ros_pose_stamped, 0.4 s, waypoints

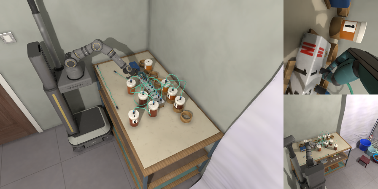R 637 -243 68, 47 -59 -66, 76 65 -3, 0, tips 14 32 104, 13 51 106, 6 38 52. Base. Camera 58 -1353 1187, 30 61 -73, 90 -43 0
pose: {position: {x: 0.6374, y: -0.2432, z: 0.0683}, orientation: {x: 0.377, y: 0.829, z: -0.188, w: 0.369}}
gripper: {position: 0.0000}
thumb: {thumb_x: 0.0139, thumb_y: 0.0319, thumb_z: 0.1040}
index: {index_x: 0.0128, index_y: 0.0512, index_z: 0.1064}
middle: {middle_x: 0.0055, middle_y: 0.0375, middle_z: 0.0523}
base: {forward: 0.0000, left: 0.0000, turn_left: 0.000}

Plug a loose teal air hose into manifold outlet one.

pose: {position: {x: 0.6364, y: -0.2437, z: 0.0705}, orientation: {x: 0.377, y: 0.831, z: -0.188, w: 0.363}}
thumb: {thumb_x: 0.0195, thumb_y: 0.0637, thumb_z: 0.0861}
index: {index_x: 0.0209, index_y: 0.0167, index_z: 0.0865}
middle: {middle_x: 0.0055, middle_y: 0.0375, middle_z: 0.0521}
base: {forward: 0.0001, left: 0.0000, turn_left: 0.000}
